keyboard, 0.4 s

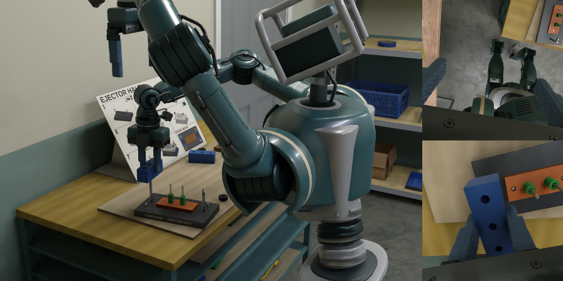R -176 572 1371, 0 100 0, 93 1 -36, 33. L -157 217 1071, 0 100 0, 51 0 86, 110. Base. Camera 713, 0 34 94, 100 0 0

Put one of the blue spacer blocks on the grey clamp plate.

R> f12 w1 x10
